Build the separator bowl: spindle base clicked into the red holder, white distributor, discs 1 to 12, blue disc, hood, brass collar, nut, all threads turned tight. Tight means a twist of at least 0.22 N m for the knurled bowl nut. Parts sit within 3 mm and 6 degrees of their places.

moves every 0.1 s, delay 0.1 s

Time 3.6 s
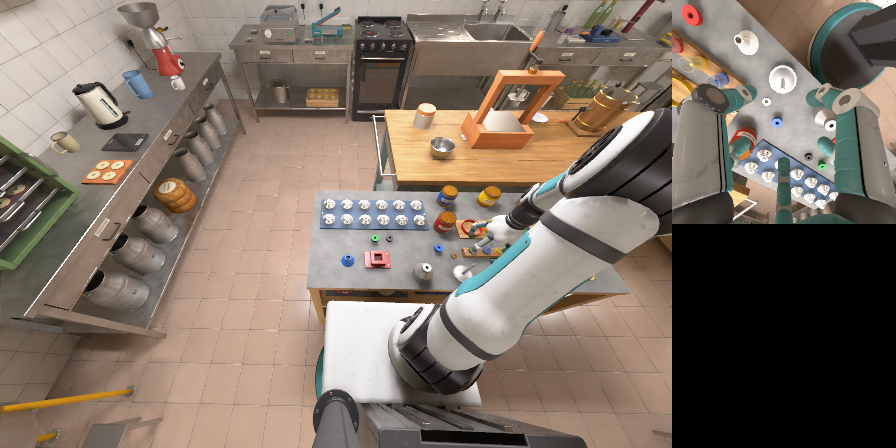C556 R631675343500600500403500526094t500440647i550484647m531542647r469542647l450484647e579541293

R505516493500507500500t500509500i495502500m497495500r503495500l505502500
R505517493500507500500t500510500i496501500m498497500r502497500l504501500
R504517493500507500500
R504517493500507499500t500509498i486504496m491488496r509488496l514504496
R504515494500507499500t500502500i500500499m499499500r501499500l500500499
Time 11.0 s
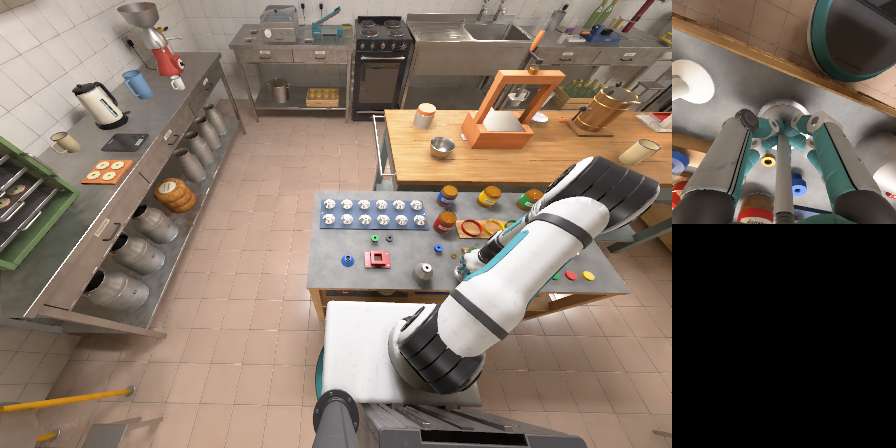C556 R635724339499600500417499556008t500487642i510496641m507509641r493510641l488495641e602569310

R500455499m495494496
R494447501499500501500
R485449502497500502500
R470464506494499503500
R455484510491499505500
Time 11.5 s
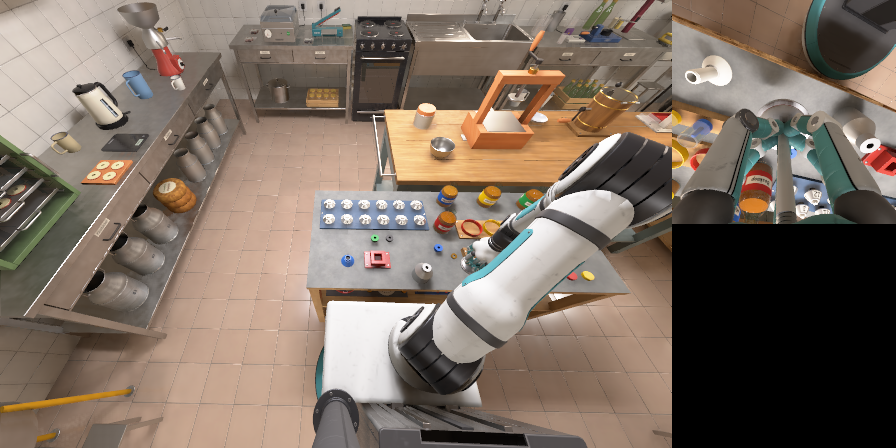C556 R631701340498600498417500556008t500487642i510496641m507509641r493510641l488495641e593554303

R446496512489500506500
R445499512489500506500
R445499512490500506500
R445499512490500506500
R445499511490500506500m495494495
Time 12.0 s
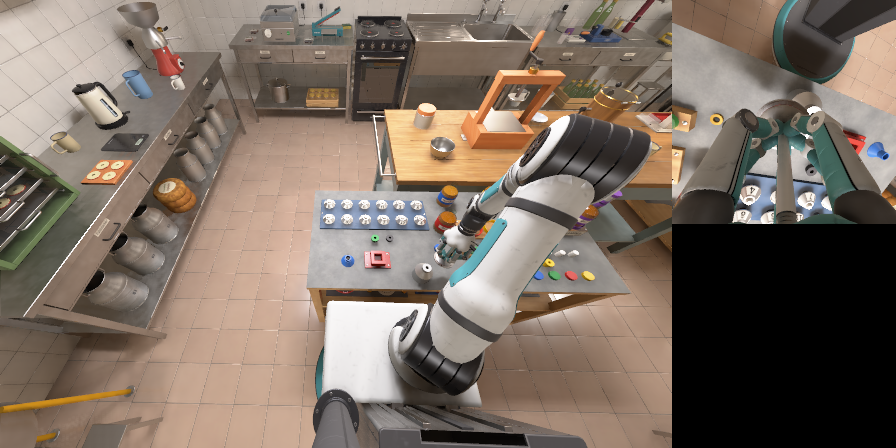C556 R603699346489597479416502555008t500487642i510496641m507509641r493510641l488495642e581552311

R445499511490500506500
R445499512490500506500
R445499512489500507500
R445500512489500507500
R446500512490500506500
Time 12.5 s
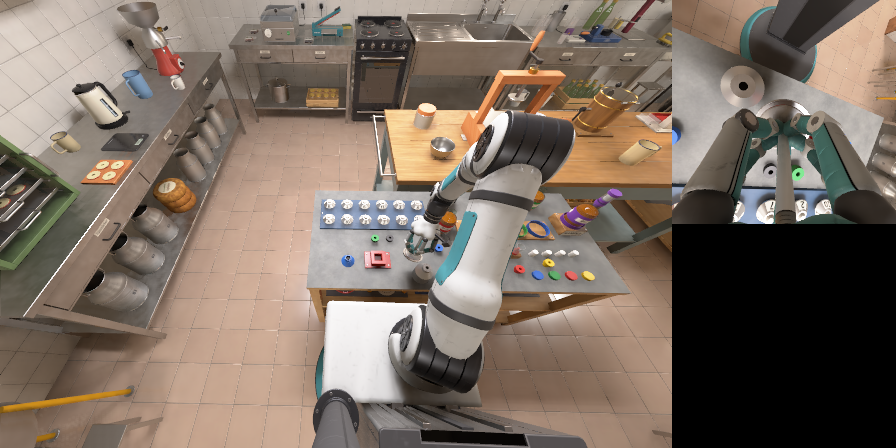C556 R573698351479589460416505554008t500487642i510496641m507509641r493510641l488495642e569557322

R452505510491500506500
R462513508493500505500
R477519505496501503500
R490519502498501502500
R498513500
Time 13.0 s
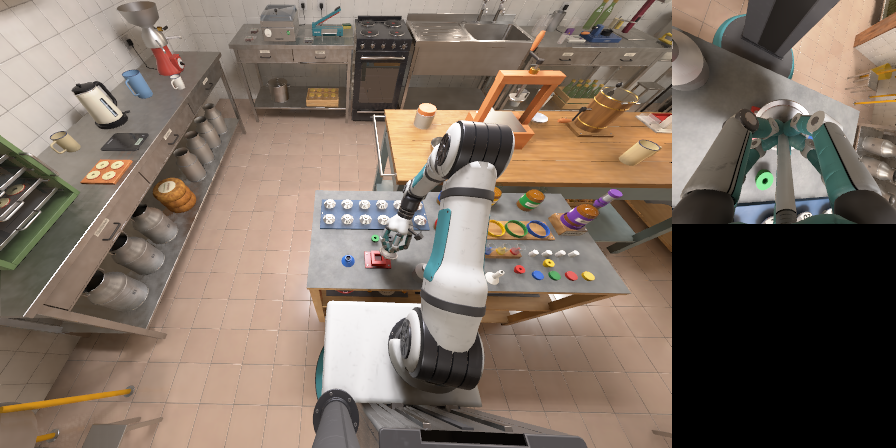C556 R554704355474582449415506553008t500487642i510496641m507509641r493510641l488495642e561566332

hold
R501499499501500500500
R501498499
hold
R499500499504500498500
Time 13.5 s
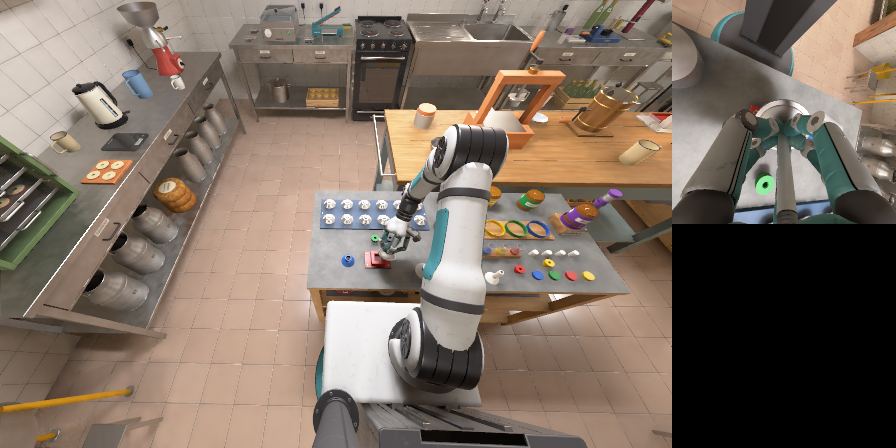C556 R553707356473582449415505553008t500487642i510496641m507509641r493510641l488495642e561569334

R496501499509500495500
R494502499514500493500
R493503499515500492500
R493503499516501492500
R493503499516501492500
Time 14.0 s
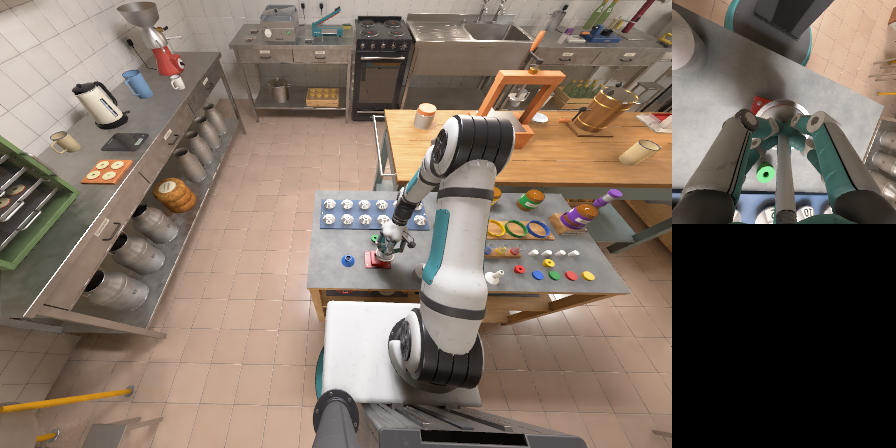C556 R551709356482592466416504554008t500487642i510496641m506509641r493510641l488495642e557562330

R493503499516500492500t500504497i492502495
R493503499515500491500
R493503499515500492500i492502496l507505496
R494503499514500493500
R496501499510500495500t500504498
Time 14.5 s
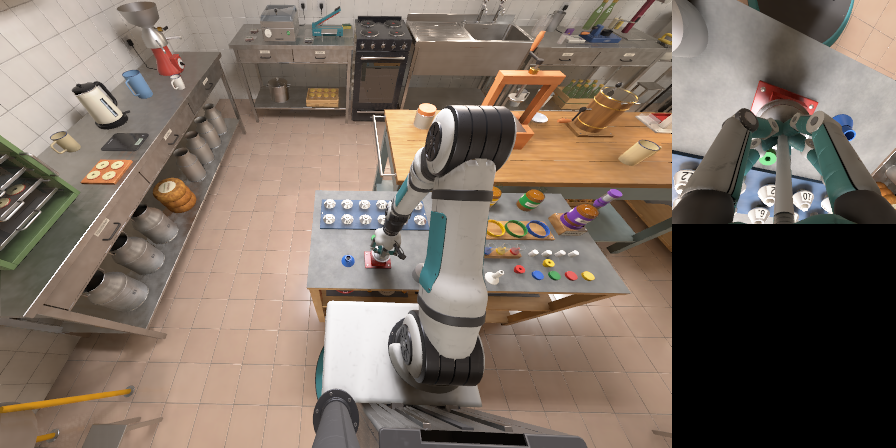C556 R547712357496600494417500555008t500488642i510496641m506509641r493510641l488495642e549555324

Rl508505495
hold
hold
hold
R500503498
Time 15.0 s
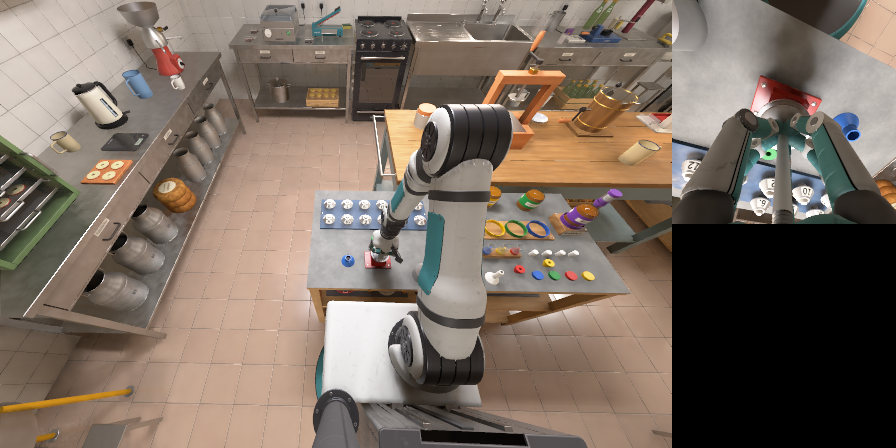C556 R546712357500600500417500555008t500487642i510496642m507509641r493510641l488495642e547554323

R499508496
R499510497
R500508499
R501504500
hold
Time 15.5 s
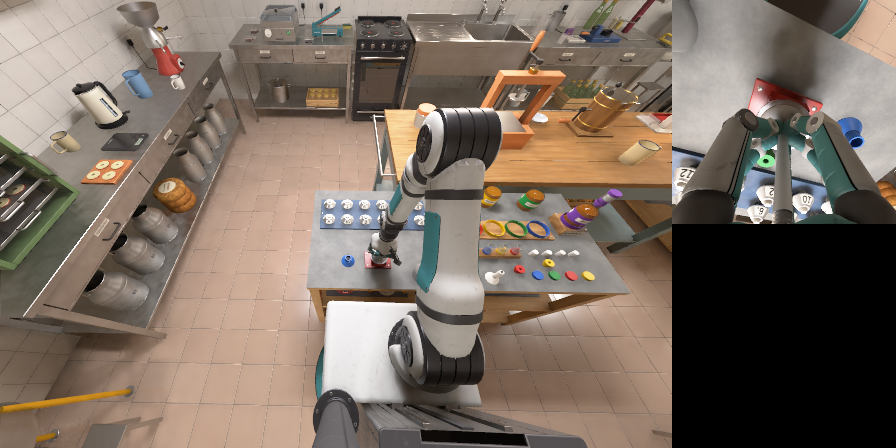C556 R546717356500600500417500555008t500487642i510496642m507509641r493510641l488495642e547557326

Ri492503495
hold
hold
hold
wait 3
R501502499
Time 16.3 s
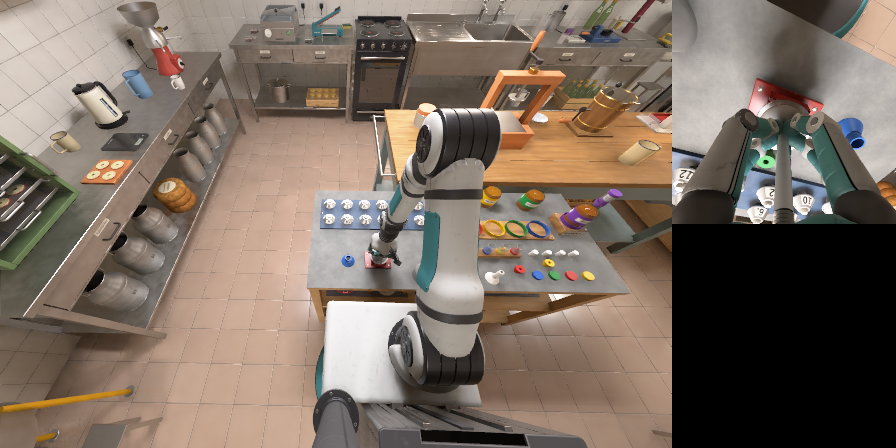C556 R546717356500600500417500555008t500487642i510496642m507509641r493510641l488495642e547557326

R501506499r505494496
R501509499
R501509499
R501509498r505493495l508504495
R501510498t500503498i492502495
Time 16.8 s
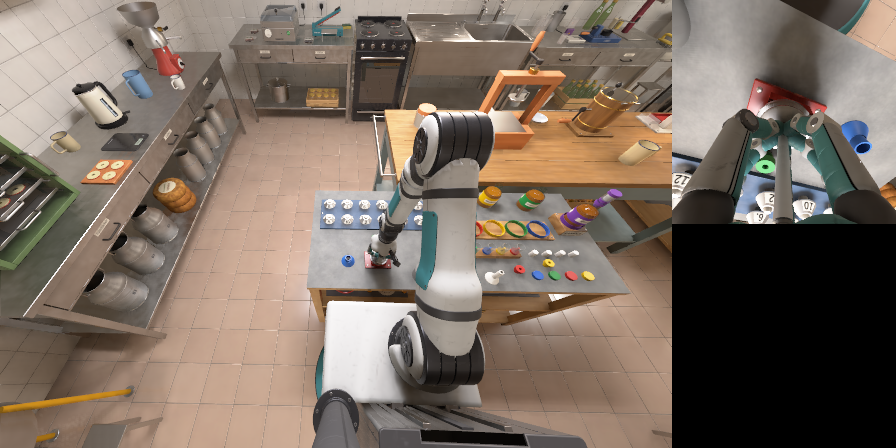C556 R546720357500600500416500555007t500488642i510497641m506509641r493510641l488496642e547560329

R501510497m496495496l508503495
R501508497i493502496m496495497
R501504497
R501500497
R501500497
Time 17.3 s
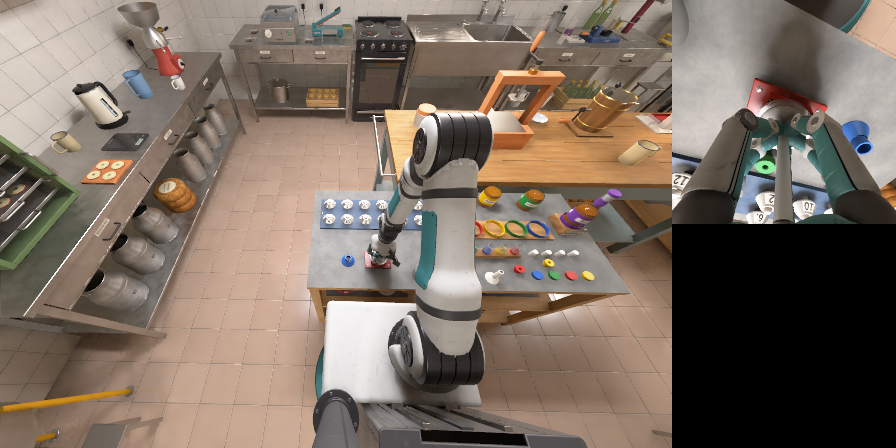C556 R546721358500600500416500555007t500488641i510496641m507509640r493510641l489495641e547560329

hold
Ri492503495
hold
hold
R501499497
R501497497
Rm495494496
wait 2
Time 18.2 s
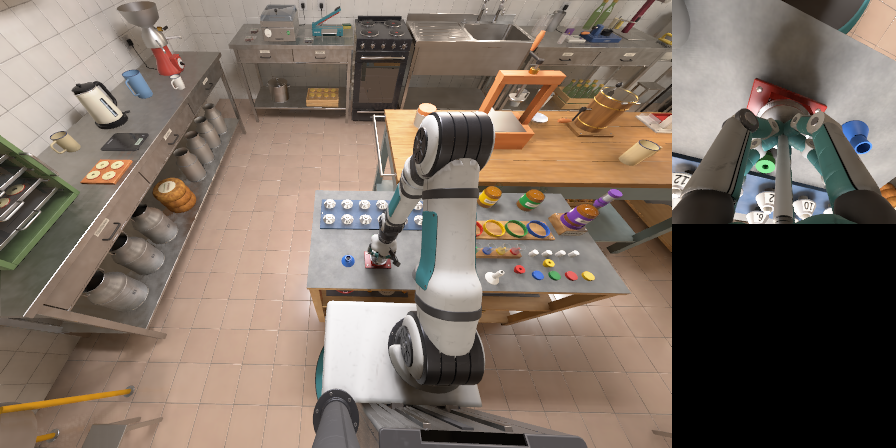C556 R546720357500600500416500555008t500488642i510497641m507509641r493510642l488495642e547559328

R501497497t500502500i496501498m498497498r503496498l504502498
R501493497t500501500i500501500m500500499r501500500l501500500
R501484497t500499500i501500500m501500500r500500499l500500499
R501474498m501500500r500500499l500500499
R501463498t500498500i501499500m500501500r500500499l500500499
R501455498i501499500m501501500l499500500
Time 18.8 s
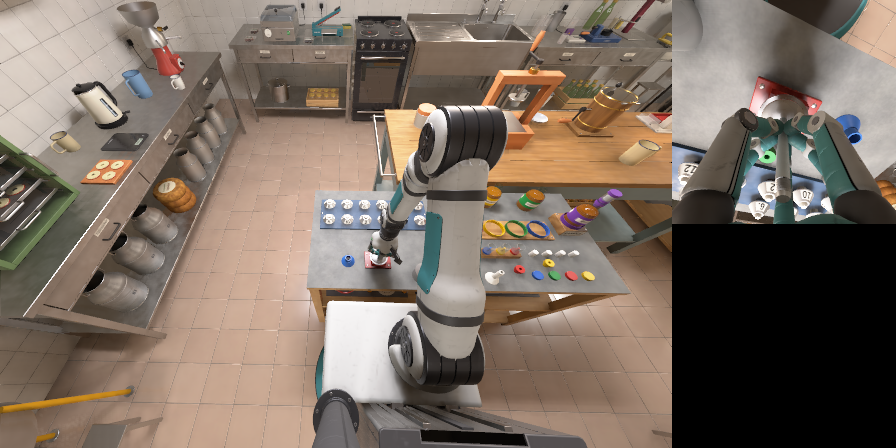C556 R546712357500600500417500555012t500487642i512496642m508510642r492513643l486495642e547555324

R501453499t500495500i505498500m503504500r497503499l496498500
R501457499t500492502i509497502m505507502r494506501l491497502
R501467500t500491503i510497504m506508504r493508503l491497503
R501479499t500493503i509497504m505507504l493498503
R501490499t500495502l496499502
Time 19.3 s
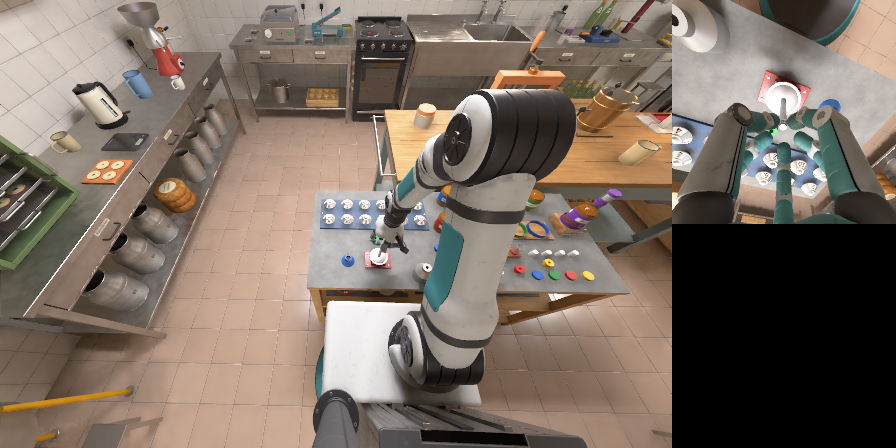C556 R546691357500600500417500555030t500477645i521493645m513518644r486520644l478492645e547541307

Ri504499501m502503501r499501501l497500501
Rt500498501l498500501
Rr500501501
R502500499
R509500498
R519500496
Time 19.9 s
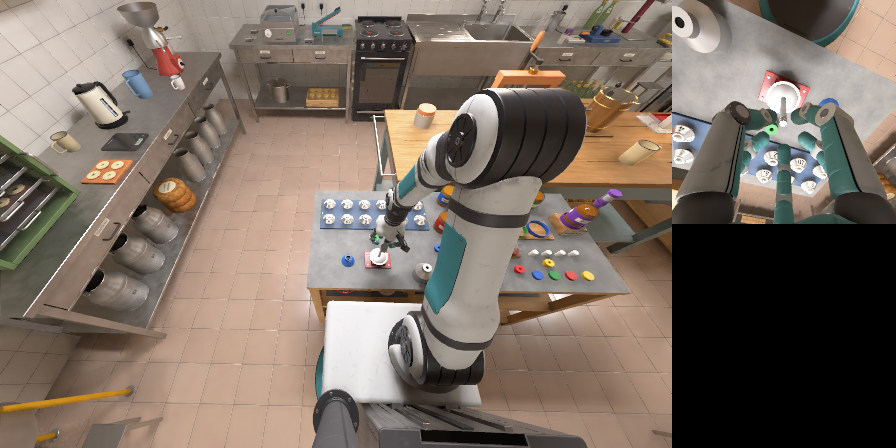C556 R546690357500600500417500555038t500473646i526492646m516522646r484522646l474491647e547540305

R534501493
R546502491
R553504490
R555506490
R556507490
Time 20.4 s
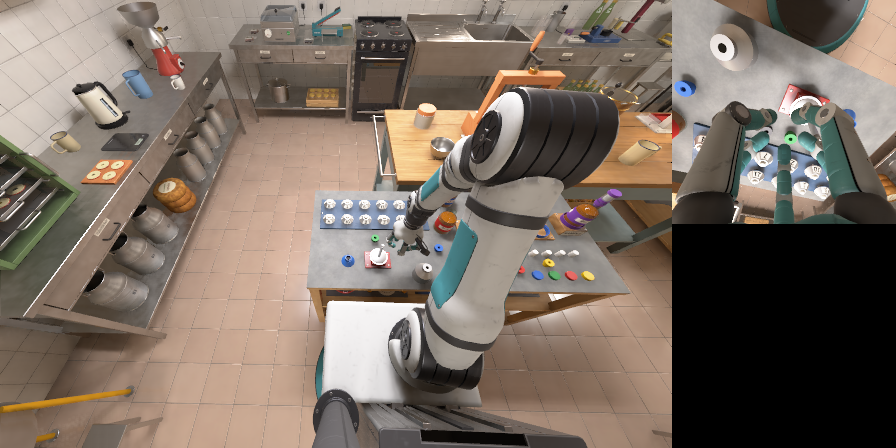C556 R565692354499600500417499555038t500473646i526492646m516522646r484523646l474491647e556540305

R556508490
R555508490
R555508490
R555508489
R555508489
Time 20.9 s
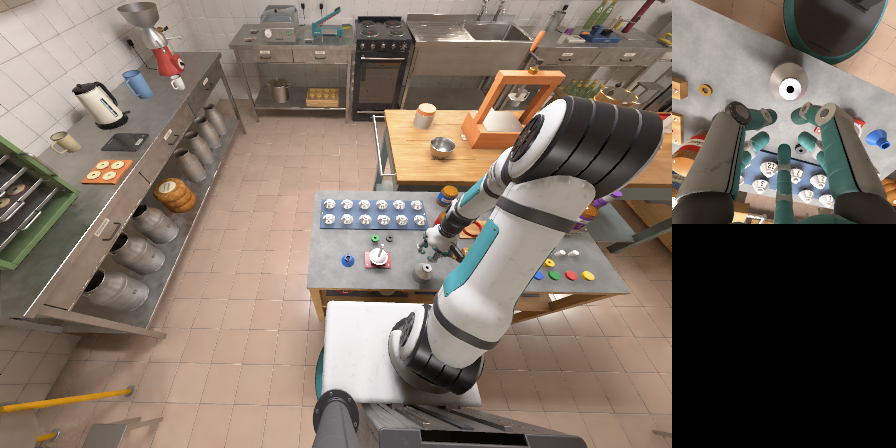C556 R594696349499600500417499555038t500473646i526492646m516522646r484523646l474491647e571544305

R555507490
R555508490
R554508490
R554508490
R554507490
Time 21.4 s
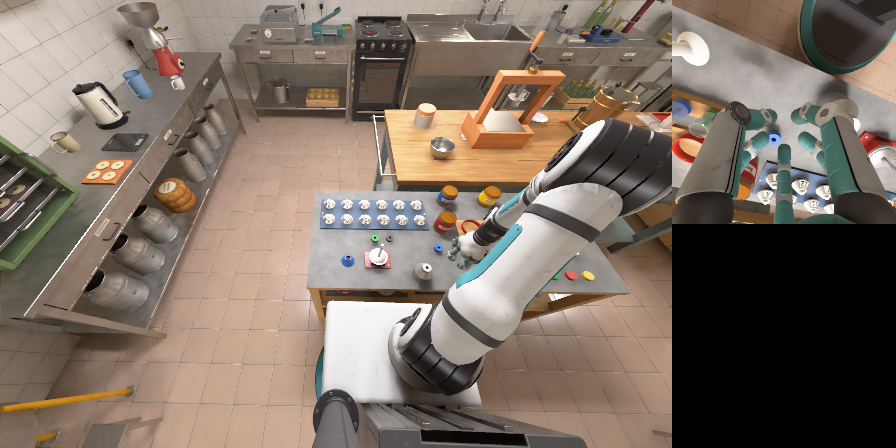C556 R623701344499600500417499555038t500473646i526492646m516522646r484523646l474491647e587551305

R554508490
R554508490
R554508490
R552507490
R548507491
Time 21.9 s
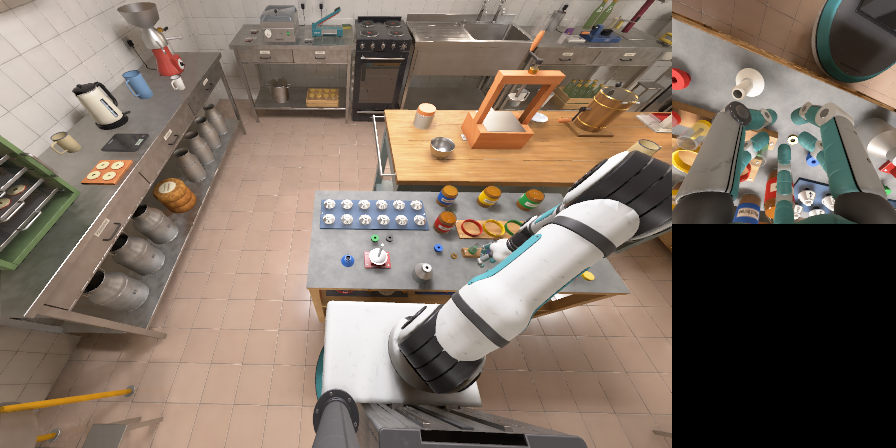C556 R652705339499600500416499555038t500473646i526492646m516522646r484523646l474491647e602562302

R534509493
R518510496
R506507498
hold
hold
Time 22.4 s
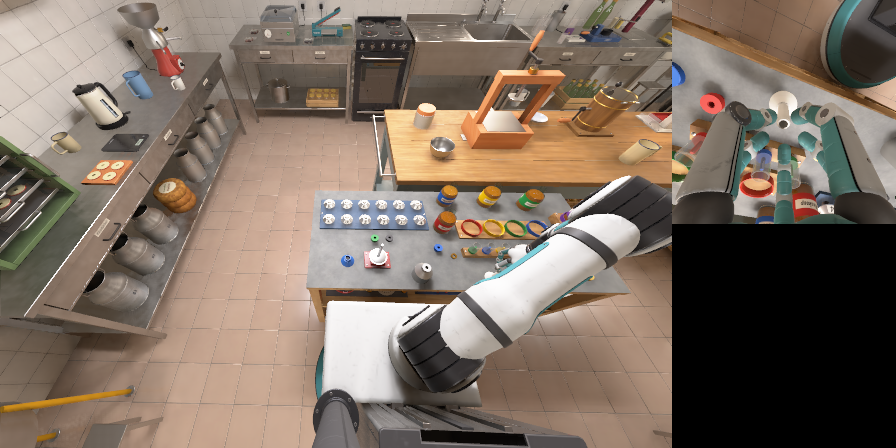C556 R667710336499600500416499555038t500473646i526492646m516522646r484523646l474491647e610571301

hold
hold
hold
R497498500
hold
hold
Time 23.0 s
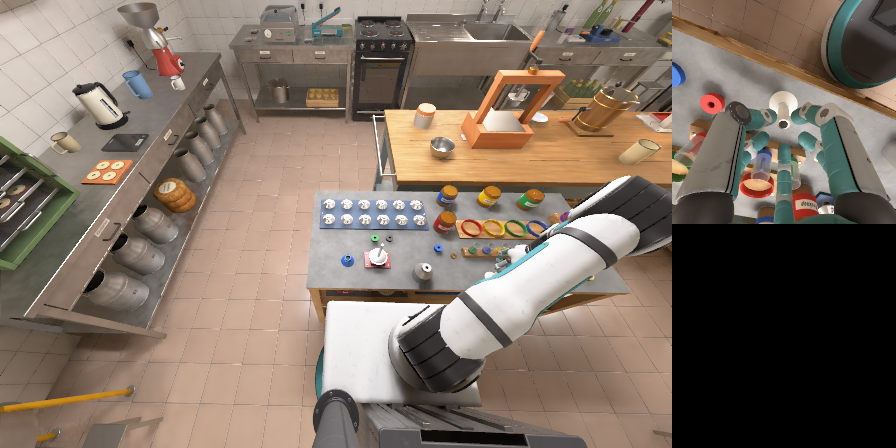C556 R667710336500600500417500555038t500473646i526492646m516522646r484523646l474491647e610571301

hold
R499508500
R500517500
R500522500
R500520500
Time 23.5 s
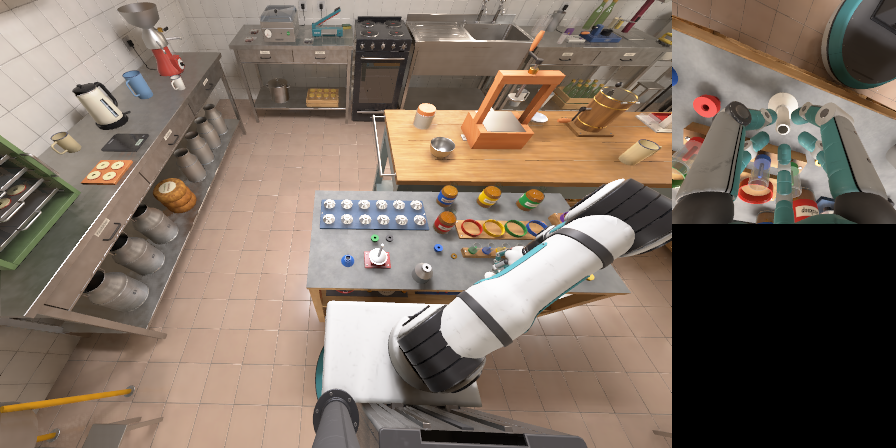C556 R667715337499600500417500555038t500473646i526492646m516522646r484523646l474491647e612573302

R499512499
R498503499
hold
R499499499
hold
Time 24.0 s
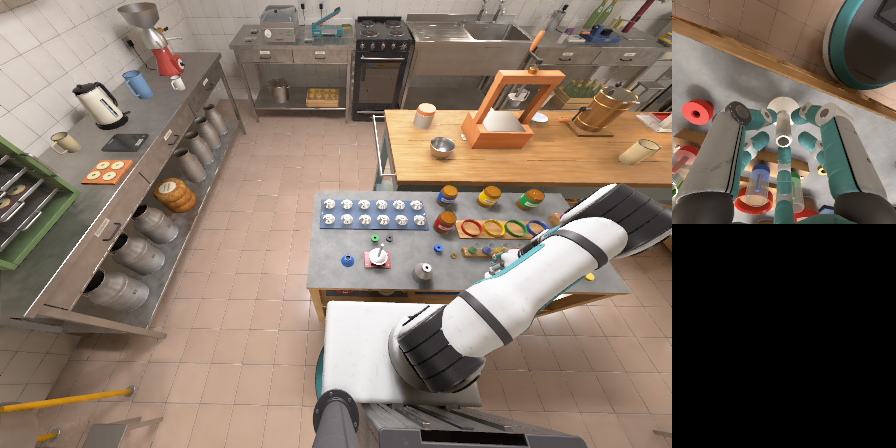C556 R667720337500600500417500555038t500473646i526492646m516522646r484523646l474491647e613577303

hold
Rt500503500i498501500m499498500r502497500l503501500
Rt500507500i494502500m497495500r504494500l507502500
Rt500510500i491503500m495493500r505492500l509503500
Rt500510500i489503500m493491500r506491500l511504500
Rt500505500i495501500m497497500r503495500l505502500
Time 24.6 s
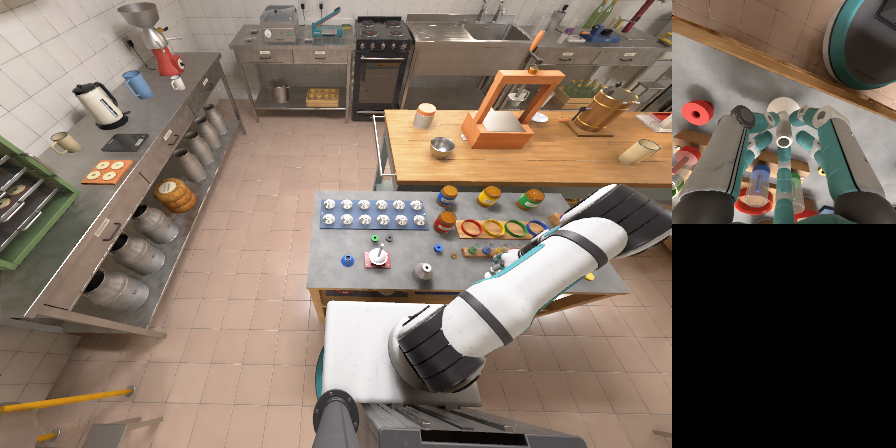C556 R667720337500600500417500555027t500479647i521493647m513518646r487518647l479493647e613577303

Rt500504500i495502500m497496500r503496500l505502500
Rt500503498i497501498m498497498r503496497l505501497
Rt500507496i491503495m494492495r506492494l510503494
Rt500510494i486504492m491488491r509487491l515505491
Rt500510494i486505491m491488491r509487491l514505491
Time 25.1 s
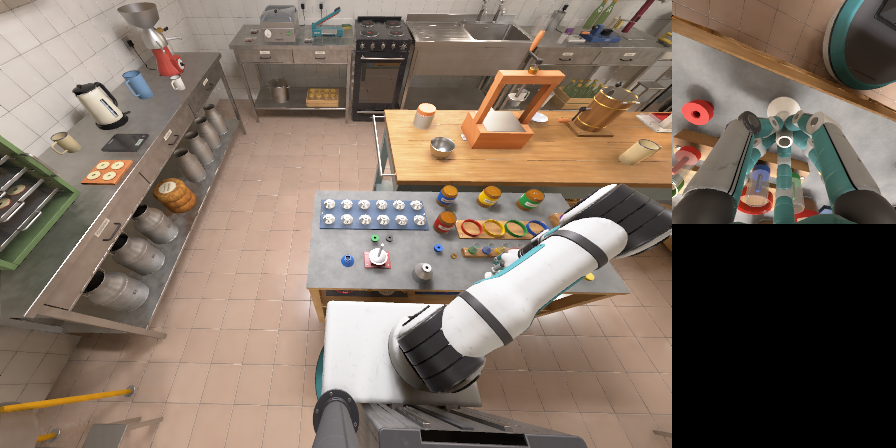C556 R667720337500600500417500555016t500485646i515495646m510513646r491513647l485495647e613577303

R499494499t500508495i489504493m493490493r507489493l512505493
R499486499t500506497i492504495m494492495r505491495l509504495
R494475500
R485464502
R472463504
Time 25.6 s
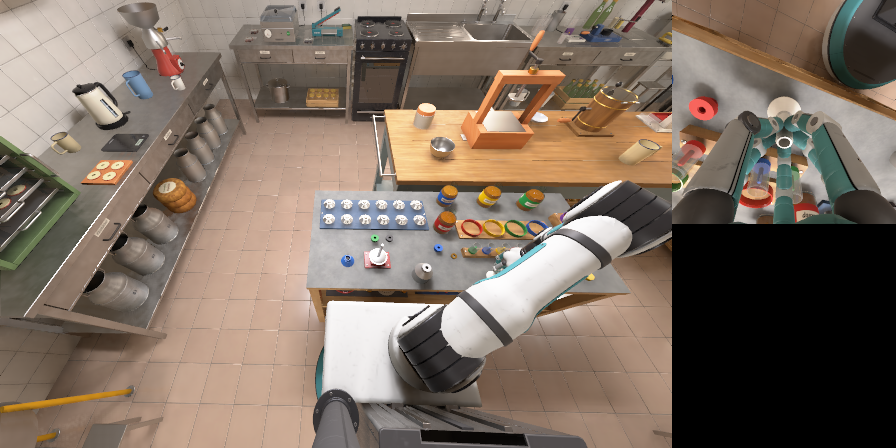C556 R666715337500600500417500555015t500485646i514495646m509513646r491513646l486495646e611573302

R458473506
R449482508
R446485509
R446485508t500508496i491504495m494491494r506490494l511505494
R446485508t500507497i492504496m495492495r505491495l509504495
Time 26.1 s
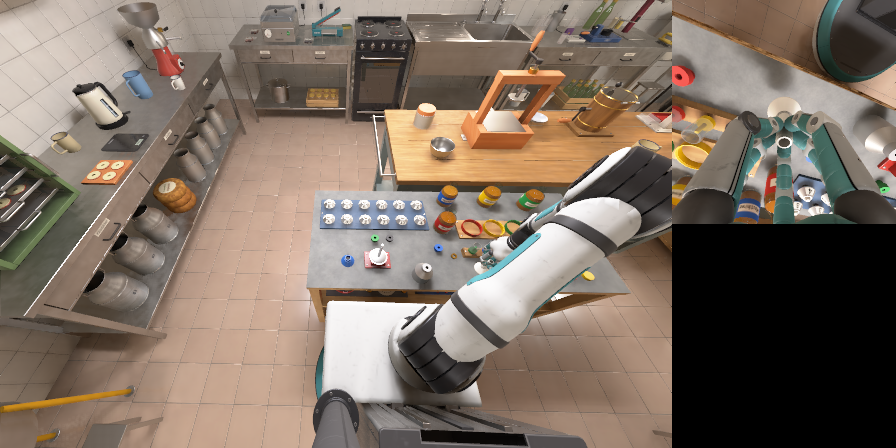C556 R645701341500600500417500555015t500485646i514495646m509513646r491513646l486495646e597557302

R446484508
R446484508r505491494
R447485508t500508495i490504494m494490494r506489493l511505493
R447485508t500509495i489505493m493489493r507488492l512505492
R447485508t500510494i487505492m492488492r508487492l514506492
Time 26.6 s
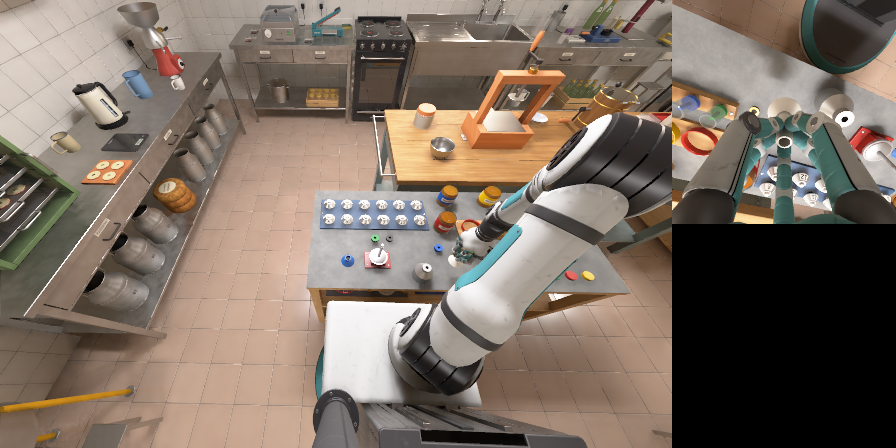C556 R617694345500600500417500555015t500485646i515495646m510513646r491513646l486495646e581546302

R447485508l513506492
R447485509
R447484509t500509495i488506493
R447484508
R447485508
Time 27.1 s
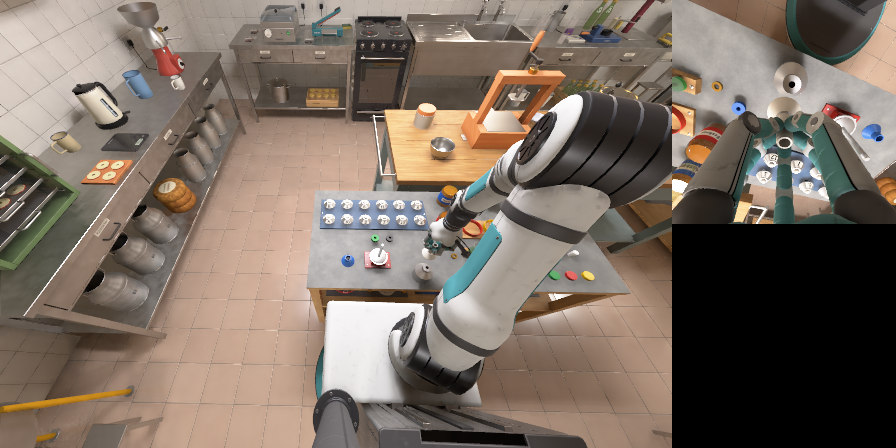C556 R589686350501600500417501555015t500486646i514495646m510513646r491513646l486496646e564539299

R447486508
R447488508
R447490509
R448494509
R456497508
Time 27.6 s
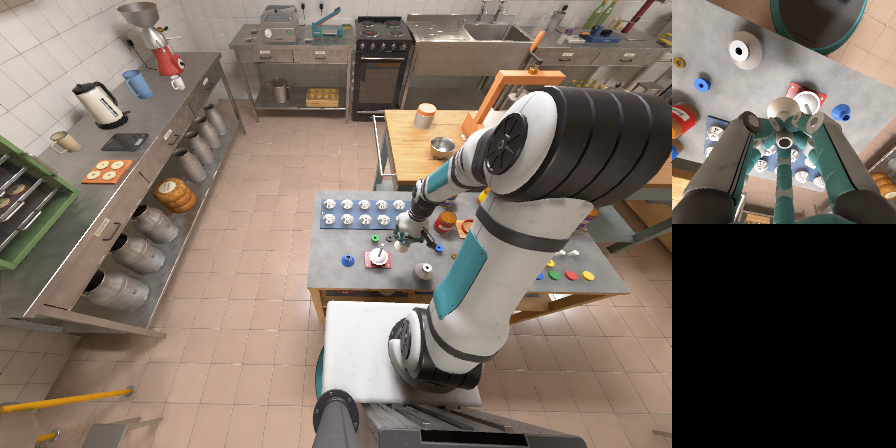C556 R560679355501600500417501555015t500486646i514495646m510513646r491513646l486496646e552535295

R469499506
R483500504
R494500501t500506496i493504495m494491494r504490494l508504495
hold
hold
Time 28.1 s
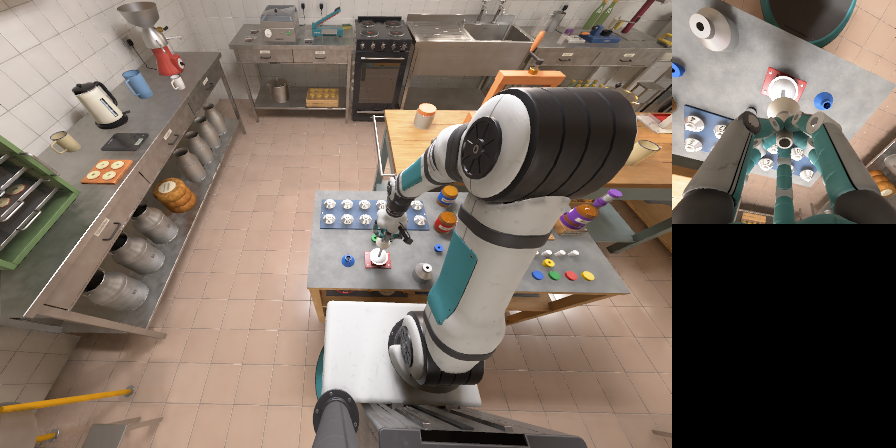C556 R546679358500600500417500555015t500486646i514495646m510513646r491513646l486495646e547535296

Rt500506497i493504496l509504495
hold
hold
R503499498
hold
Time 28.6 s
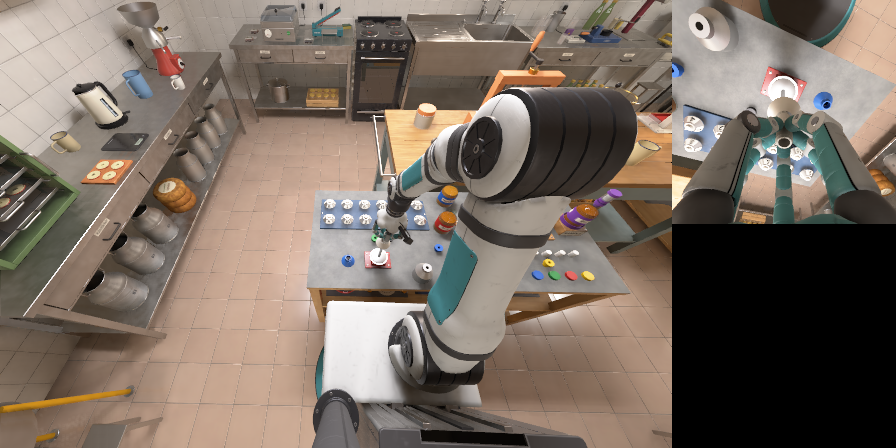C556 R546679358500600500417500555015t500485646i515495645m509513646r491512646l485495646e547535296

hold
hold
R501507499
R501515500
R501521500t500507497m495492495r505492495
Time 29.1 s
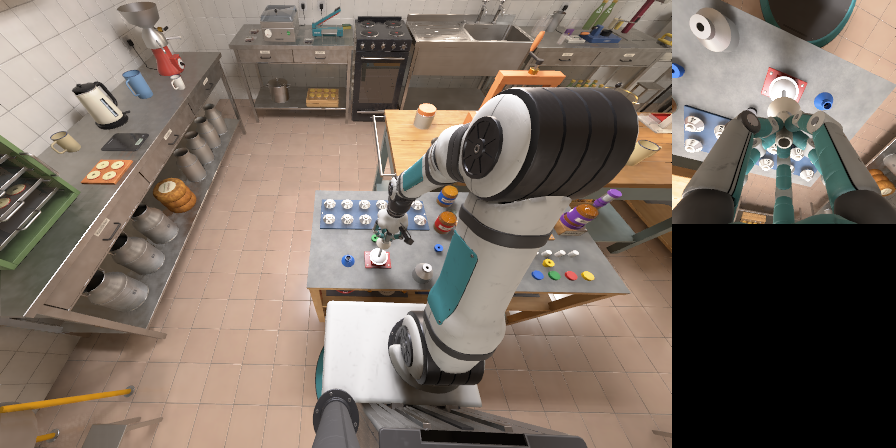C556 R546680358500600500417500555015t500485646i515495645m509513646r491512646l485495646e547536297

R501524500501500500500
R501531499
R501537499
R501539499t500508496i491504495m494490494r506490494l510505494
R501537499t500509495i490505494m493489493r507488493l512506493
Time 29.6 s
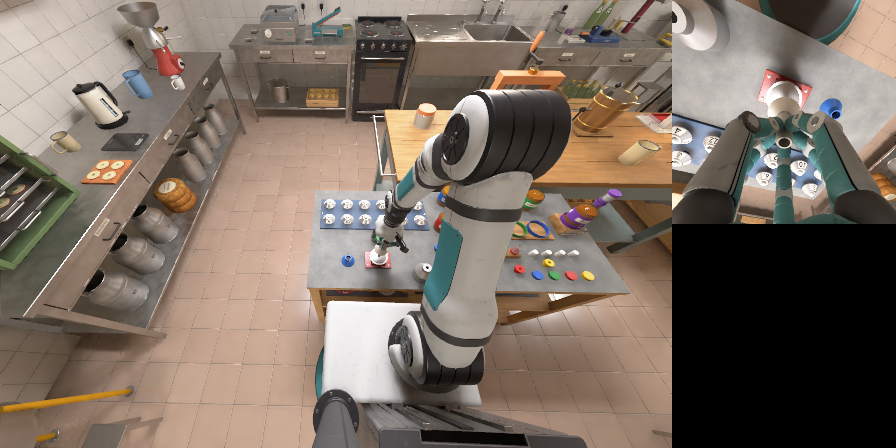C556 R546696358500600500417500555015t500485646i515495645m509513646r491513646l486495646e547543310

R501527499t500508496i491504495m494490494r506490494l510505494
R501516499t500505497i494503497m496493496r504493496l506503496
R501507499t500502499i498501499m499498499r501498499l502501499
Rt500499500i501500500m500501500r499500500l499500500
hold
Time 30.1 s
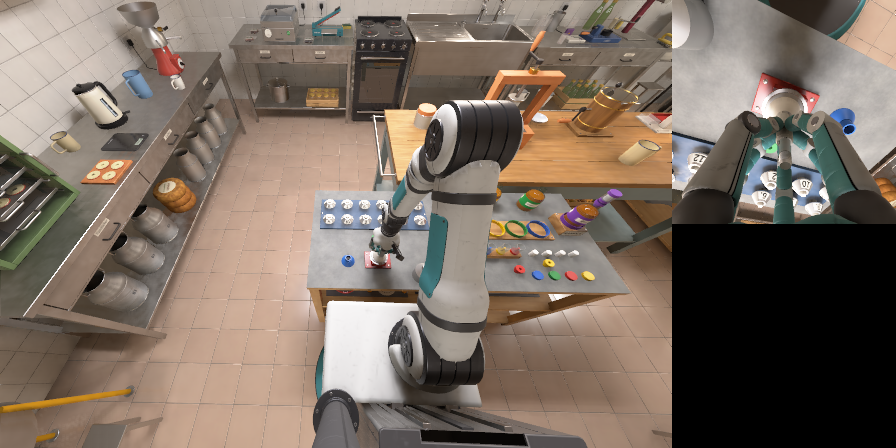C556 R546708358500600500417500555016t500485646i515495646m510513646r491513646l485495646e547551320

Rt500499500m500500499r500500499l499500500
Rt500499500i501500500m501500500r499501500
Rt500497500i503499500m502502500r498502500l497499500
Rt500493500i507498500m504506500r496505500l494498500
Rt500490500i510497500m506508500r494508500l491497500
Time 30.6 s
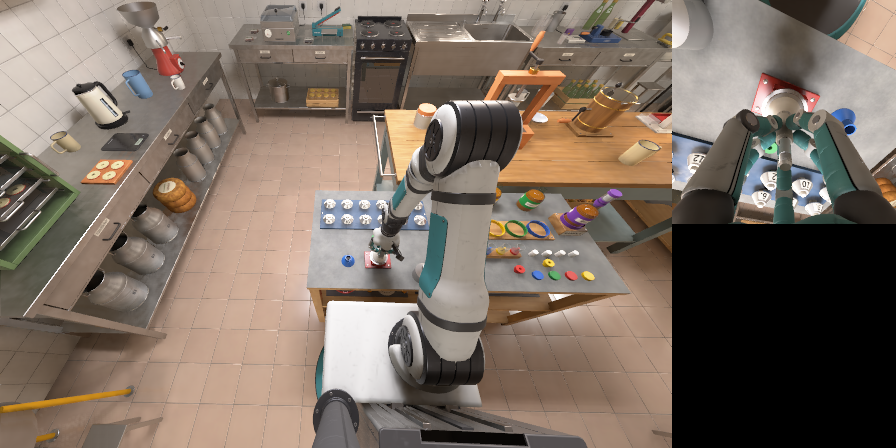C556 R546709358500600500417500555020t500482646i517494646m511515646r489515646l483495646e547551320

Rt500489500i512496500m507510500r493509500l489496500
Rt500488500i512496501m507510501r493510500l488496500
Rt500489500i512496501m507510501r493510500l488496500
Rt500489500i512496500m507510500r493510500l488496500
Ri507498500m504506500
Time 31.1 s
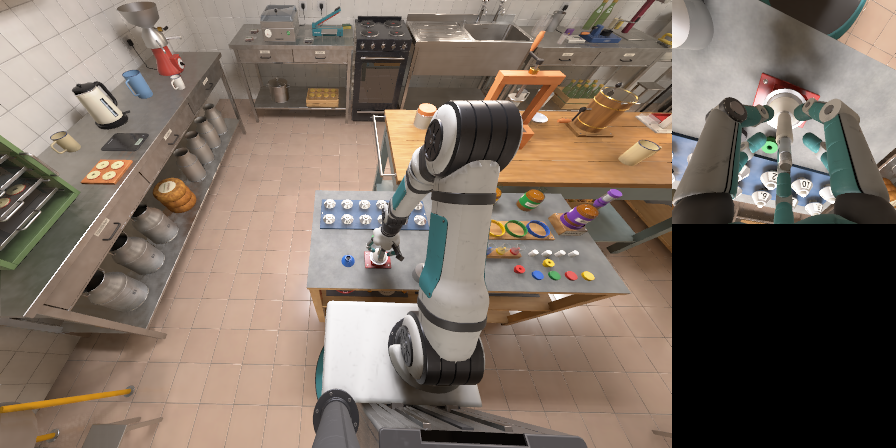C556 R546708358500600500417500555053t500465646i533489646m521528647r480527646l468490646e547551320

hold
hold
hold
hold
R501491499
R500481500
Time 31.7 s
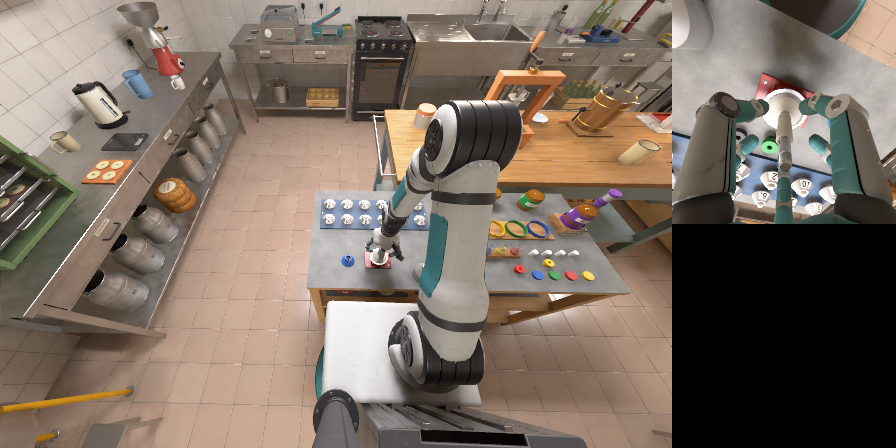C556 R546708358500600500417500555068t500458646i540487646m524534647r475534646l460487646e547551320

R500467501
R498458506
R491468522500503500500
R484487539499506500500
R480503550499507500500
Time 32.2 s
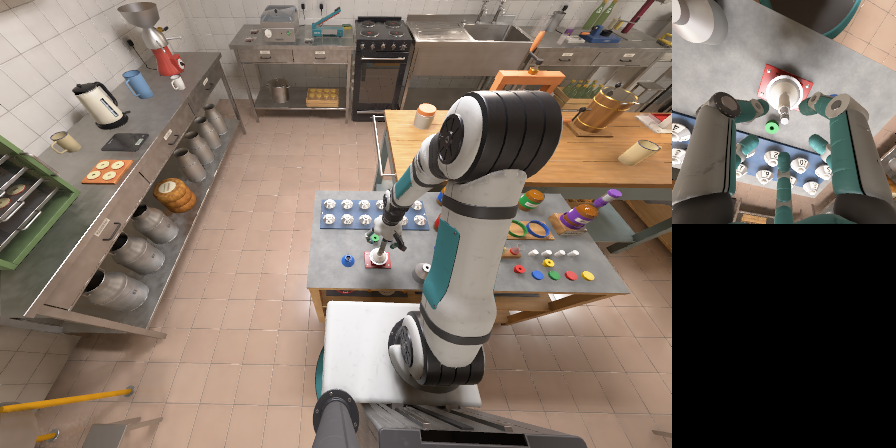C556 R544693362500600501417499556068t500458646i540487646m524534647r475534646l460487646e546543310

R479510551500507500500
R480513549501507500500
R480514547501507500500
R480515547501507500500
R481515548501507501500
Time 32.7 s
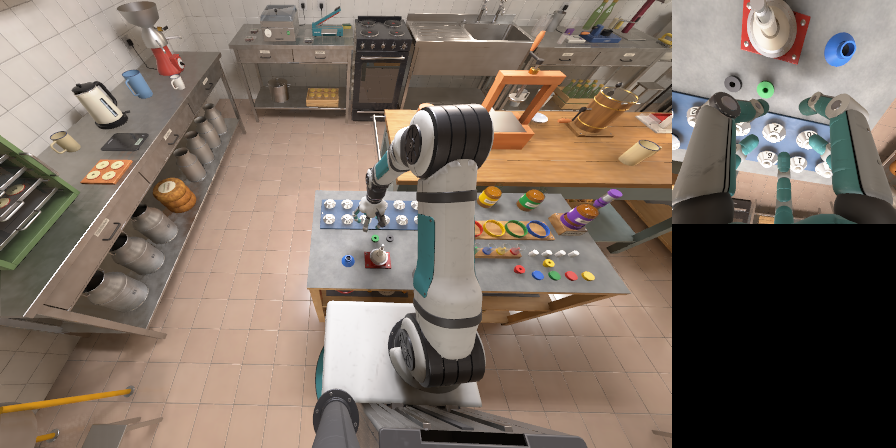C556 R533698388501600500425501567068t500458646i540487646m524534647r475534646l460487646e540556325

R481515548501506501500
R481515548501506500500
R480515547501507500500
R480515547501507501500
R481514546501506501500
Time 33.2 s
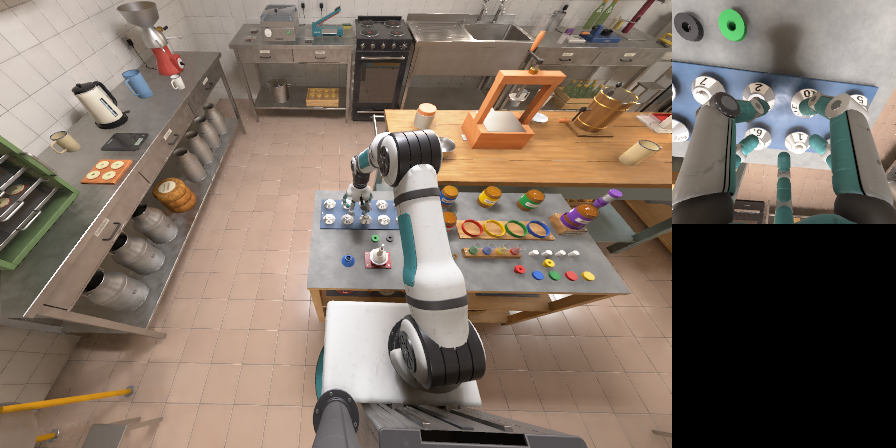C556 R523707414501600500434501575068t500458646i540487646m524534647r475534646l460487646e535576338

R483513543501506500500
R488513530501505500500
R494513516
R498507506
R500501501
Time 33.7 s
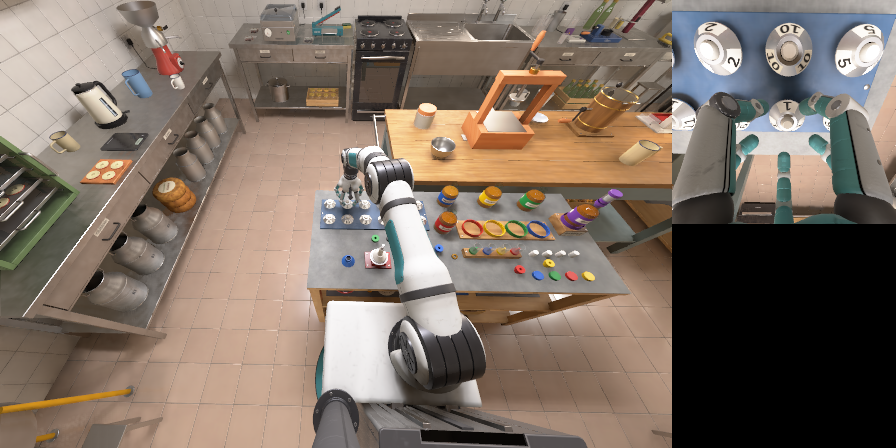C557 R515715432500600500442501581068t500458646i540487646m524534647r475534646l460487646e531599346

hold
hold
R500503500
R499509500
R499518499
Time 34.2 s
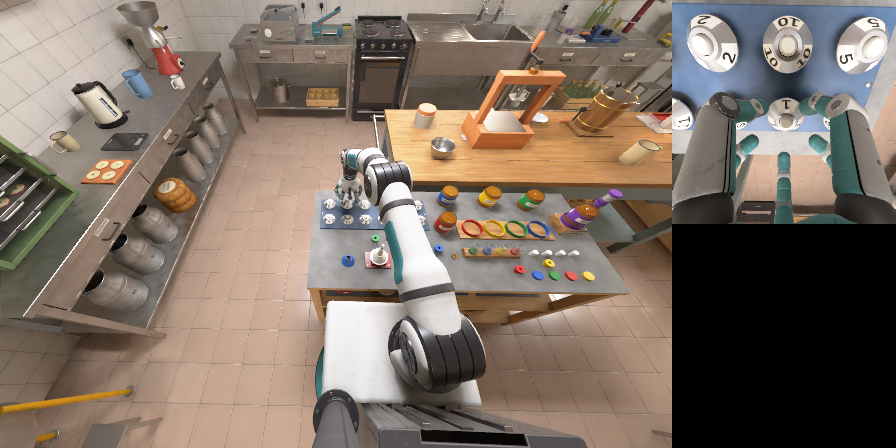C556 R514716433500600500441500581068t500458646i540487646m524534647r475534646l460487646e531601346

R500523499
R500520498
R501513499
R501505499
hold
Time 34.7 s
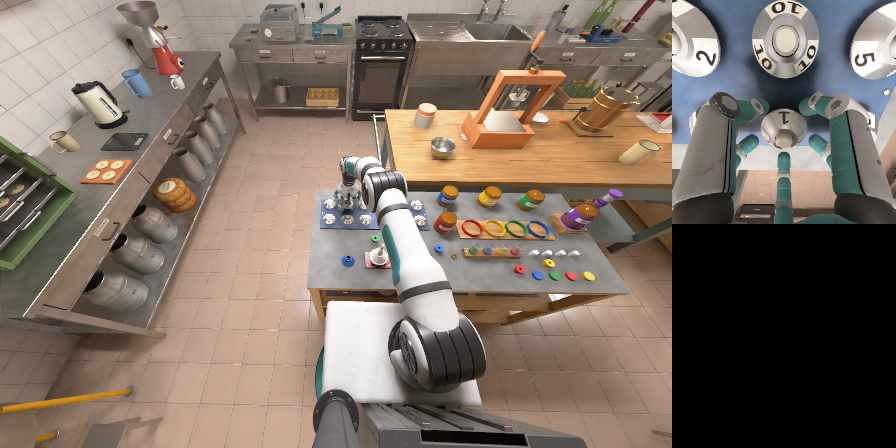C556 R514726433500600500441500581068t500458646i540487646m524534647r475534646l460487646e531609347

hold
hold
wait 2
R500498499
hold
hold
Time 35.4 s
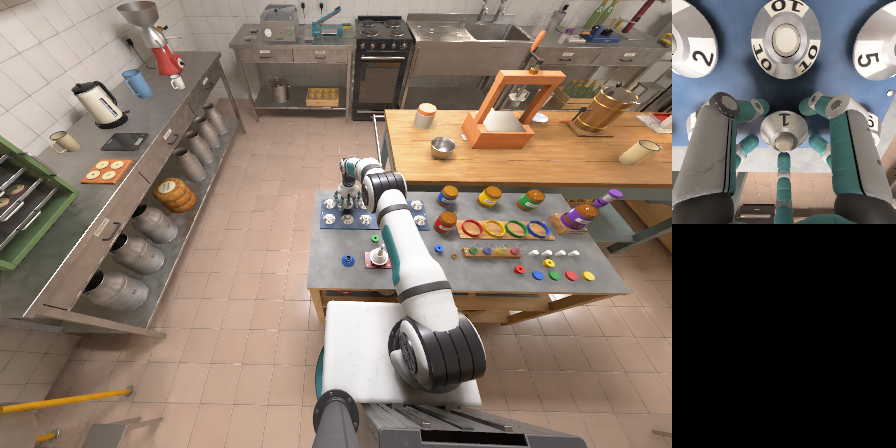C556 R514726433500600500441500581068t500458646i540487646m524534647r475534646l460487646e530610347

hold
Rt500502500i498501500m499499500r501498500l502501500
R501499498t500503499i496502499m497496499r503496499l504502499
Rt500501500i499500500m499499500r500500501l501500500
Rt500501500i499500500m499499500r500499500l501500500
Rt500500501i501500501m501501501r500500501l500500501
Rt500502500i498501500m499498500r502498500l502501500
Rt500504500i496501500m497496500r503496500l504501500
Rt500502499i498501499m498498499r502498499l502501499
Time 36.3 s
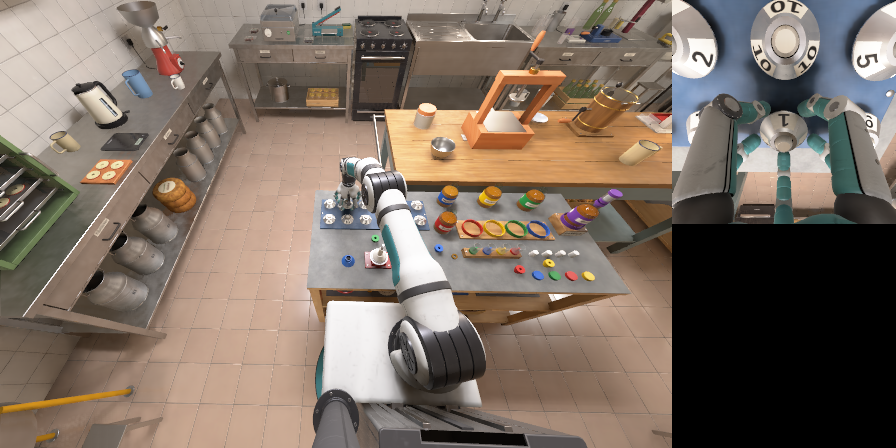C556 R514726433500600500441500581061t500461646i537488646m523531647r477531647l463488646e530609347

Rt500504499i495502498m497495498r503495498l505502498
Rt500502500i498500500m499499500r501498500l502501500
Ri498500500m498498500r502498500l502501500
Rt500502499i496501499m497496499r503496499l504501499
hold
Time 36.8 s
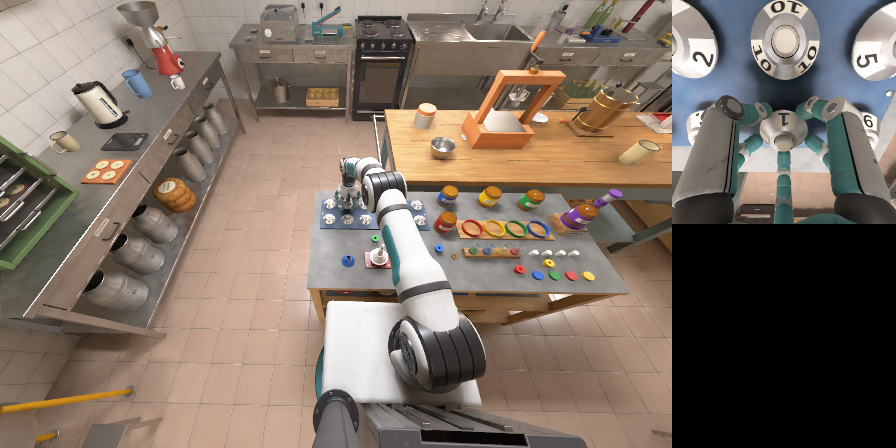C556 R514726433500600500441500581056t500464646i534489646m521529646r479529646l466489646e530609347

hold
Rr502497499
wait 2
Rt500501500i499501500m499498500r501499500l501501500
Rt500499500i500500501m500499500r501500500l501500500
Ri501500500m500501500r500501500l499500500
Rt500499500m500501500r499501500
Rt500499500i501500500m501501500l499500500
